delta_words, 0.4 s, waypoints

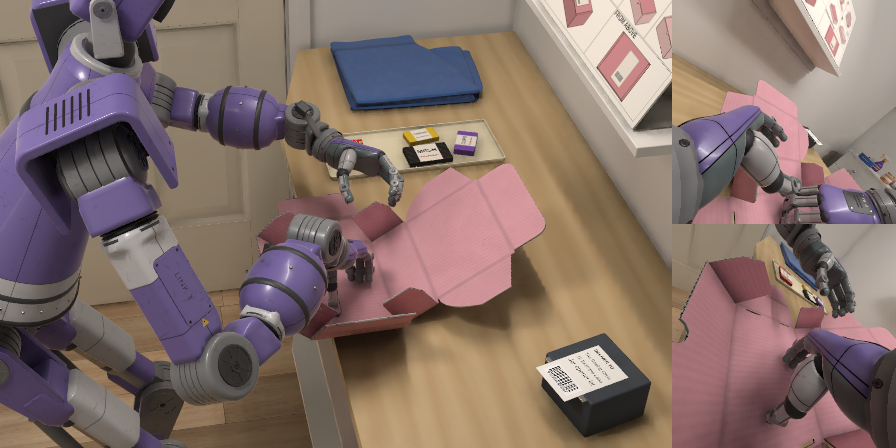R 19 1256 1428, 14 99 -4, 34 -1 94, 74, tips 14 2 124, 20 93 125, 4 89 125, -13 91 122. L 63 1148 1564, 10 23 -97, -99 6 -9, 60, tips 15 -9 124, 22 -85 125, 4 -84 126, -12 -85 121. Base. Camera 2023, 0 61 79, 100 0 0

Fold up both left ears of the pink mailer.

R down 12 near 4 tipnear 1 close 15t501504501i501496501m500501500r500500500 L right 9 up 1 near 4 tipnear 4 ccw 2 tipleft 3t500500500i500499500m500500500r500500500 B500500500
